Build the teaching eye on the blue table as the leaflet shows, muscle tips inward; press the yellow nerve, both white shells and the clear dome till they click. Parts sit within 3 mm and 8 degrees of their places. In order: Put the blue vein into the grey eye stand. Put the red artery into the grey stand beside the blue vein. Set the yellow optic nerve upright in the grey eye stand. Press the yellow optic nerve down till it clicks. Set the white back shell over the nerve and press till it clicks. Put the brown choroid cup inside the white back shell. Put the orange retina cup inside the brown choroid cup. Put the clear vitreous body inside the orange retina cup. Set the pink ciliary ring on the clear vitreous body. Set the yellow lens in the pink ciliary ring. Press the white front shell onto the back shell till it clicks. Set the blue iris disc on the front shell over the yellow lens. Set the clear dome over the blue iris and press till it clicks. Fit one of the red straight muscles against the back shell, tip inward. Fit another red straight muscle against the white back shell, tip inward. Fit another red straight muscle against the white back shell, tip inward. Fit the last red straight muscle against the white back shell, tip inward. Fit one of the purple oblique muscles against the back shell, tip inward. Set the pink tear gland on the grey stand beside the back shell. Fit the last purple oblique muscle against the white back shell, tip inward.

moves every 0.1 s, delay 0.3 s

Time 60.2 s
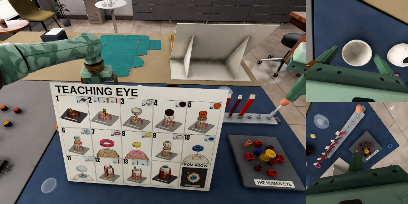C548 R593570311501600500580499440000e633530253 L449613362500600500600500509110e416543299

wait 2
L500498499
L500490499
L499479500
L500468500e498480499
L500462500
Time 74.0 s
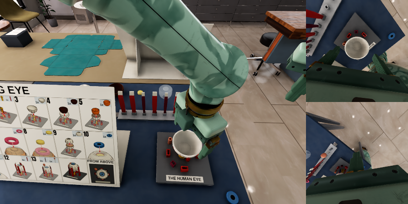C548 R593571311501600500580499440000e633530253 L527590294500600500544500410100e469493282

L469483535500496500500e457516523
L464487540500495500500e457516519
L463490541500494501500e461517515
L463493540500493501500e465516511
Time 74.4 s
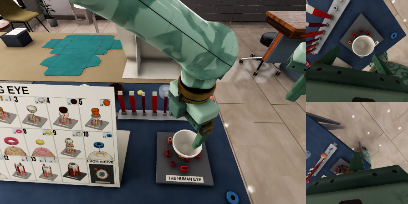C548 R593570311501600500580499440000e633530253 L522584300500600500546500411100e459494287

L464495541500493500500
L464497541500493500500
L463498541501492501500e477516506
L463501541501492501500e479520507
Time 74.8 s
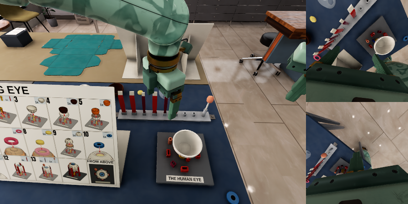C548 R593570310501600500580499440000e633530253 L506579317500600500554499416100e442502293

L463503541500492500500e485516505
L464505541500492500500e490516505
L464507541501492501500e492523507
L465511540501493501500e496526508
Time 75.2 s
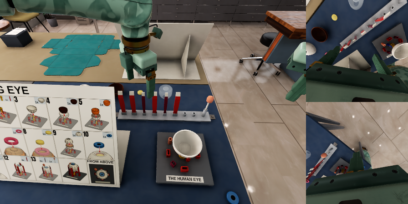C548 R593570311501600500580499440000e633530253 L491578335500600500563500422100e431509296

L465516539501493500500
L467521538501494500500
L470528535501495501500
L477535528501496501500
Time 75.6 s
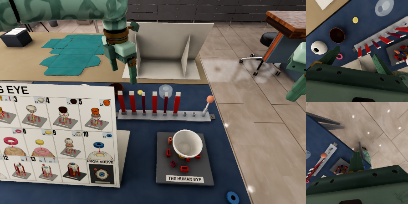C548 R593570310501600500580499440000e633530253 L475581353500600499571499430100e428517299

L484538519501496500500
L492532510
L498523504
L502513501
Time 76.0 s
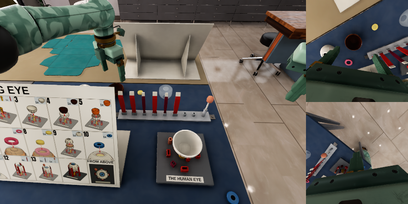C548 R593571311501600500580499440000e633530253 L462593368500600499577500436100e433531302

L502506500
hold
L501500499
hold
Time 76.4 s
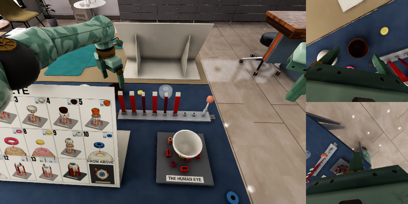C548 R593571311501600500580499440000e633530253 L460604371500600500578500437100e436539303

hold
hold
L491491495500499500500
L481482489500497500500
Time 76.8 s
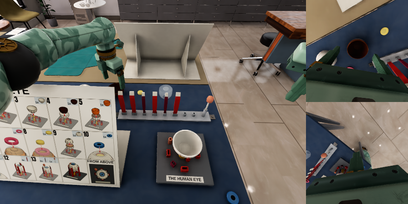C548 R593571311501600500580499440000e633530253 L460605371500600500578500437100e435539303

L470476482500493500500
L462474476500490500500
L458473474500487500500
L458474473499486500500
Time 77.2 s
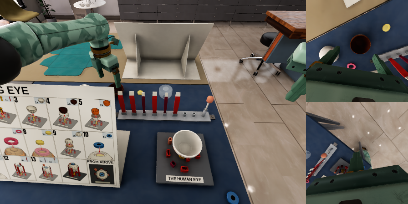C548 R593571311501600500580499440000e633530253 L455600368500600500580500440100e429535302

L458475473499484500500
L457476473499483500500
L456476473499483500500
L456477473499484500500
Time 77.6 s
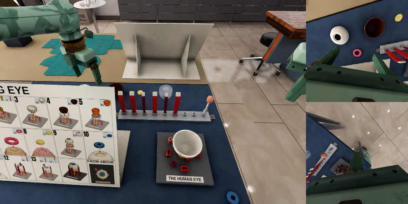C548 R593571311501600500580499440000e633530253 L438589357500600501590500456100e408525294

L456478473499484500500
L457479473499485500500
L458479474499488501500e473501468
L460482476499490501500
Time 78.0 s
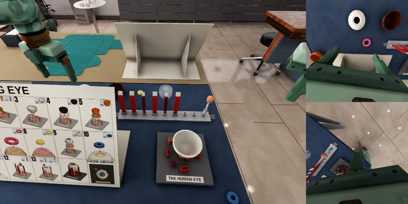C548 R593571311501600500580499440000e633530253 L419579346500600501598500479100e391519282

L468488480499493500500
L478494486
L488498492
L496499497500500501500
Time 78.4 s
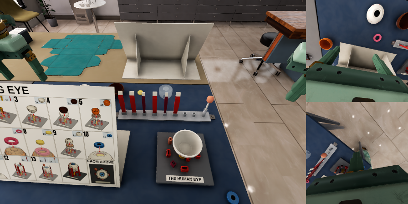C548 R593570310501600500580499440000e633530253 L402571336500600500600500496100e380519268

hold
hold
B500501500
B500507500
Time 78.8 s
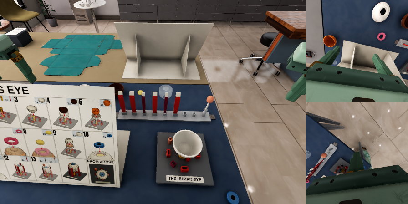C548 R593570310501600500580499440000e633530253 L398571333500600500600500497100e377520264

B501520499
B501533498
B502544498
B502551498
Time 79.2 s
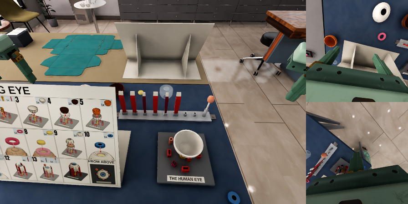C548 R592571311500600500580500440000e633530253 L397570333499600500600501497100e377519264

L499500500 B502553497
B502551497
B502544498
B501534499
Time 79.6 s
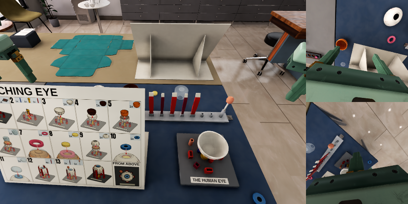C548 R593570310501600500580499440000e636530253 L398571333500600500600500497100e379519263

B501521499
hold
hold
hold
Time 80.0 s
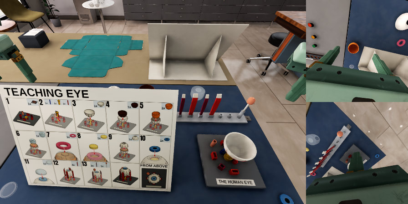C548 R593570310501600500580499440000e635530253 L398571333500600500600500497100e379519264

L500499499
hold
hold
hold
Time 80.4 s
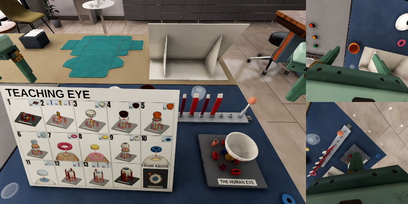C548 R593571311501600500580499440000e633530253 L397571333500600500600500497100e376520264

hold
hold
R489497505500501500540
R477496512500504501540
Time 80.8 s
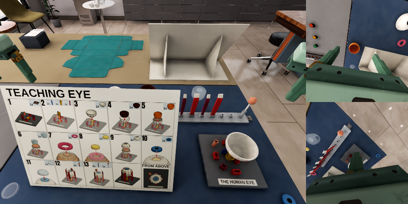C548 R593570310501600500580499440000e633530253 L398571333500600500600500497100e377519264

R466498519499510501540
R459502523498515502540
R454504524498519503540
R453506524498522504524
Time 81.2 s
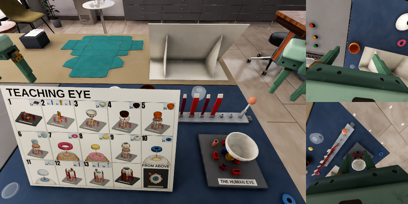C548 R586570314500600499577500437047e631529258 L398571333500600500600500497100e377519264

R453506525499525504500
R453507525499527505500
R453508525499529506500
R453509526499530506500
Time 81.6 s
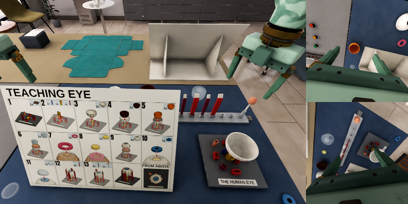C548 R567572324495600496556499417100e620530274 L398571333500600500600500497100e377519264

R453510527500531506500
R454510526501531506500
R455511526502531506500
R455512527503531506500e465522515
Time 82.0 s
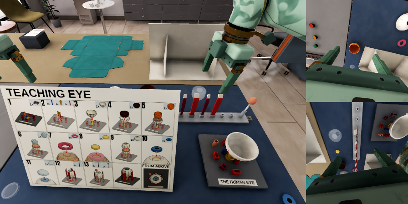C548 R547575336486599497516499401100e606535286 L398571333500600500600500497100e377519264

R455513527503530506500
R455514527503529506500
R456515527504528505500
R457517526505526505500
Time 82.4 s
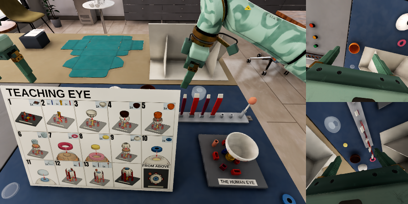C548 R528580347479598506471500404100e591542294 L398571333500600500600500497100e377519264

R459520526505524504500
R462523525504522503500e457507502
R468528521504517502500e462504500
R475529517504512502500e467507498
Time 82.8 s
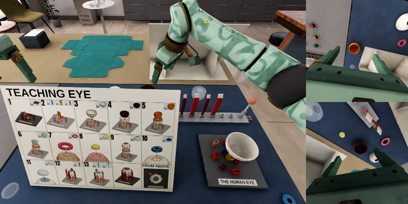C548 R509587358477596518436499423100e573549298 L398571333500600500600500497100e377519264

R486526510503507501500
R496519504
R501512501
R501506501
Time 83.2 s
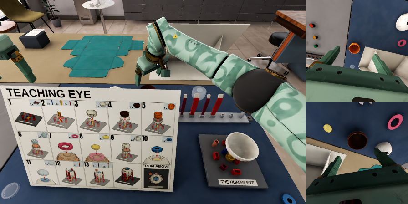C548 R496599366479594526421499439100e556552298 L398571333500600500600500497100e377519264

hold
hold
hold
hold
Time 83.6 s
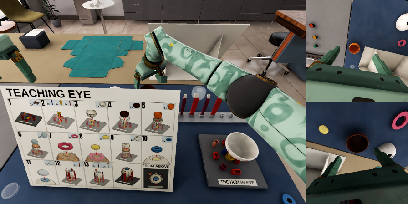C548 R495604367480594527420500440100e554555298 L398571333500600500600500497100e377519264

hold
R499511495
R499522491
R500523493e506510499
R501516497e503504499
R500509499
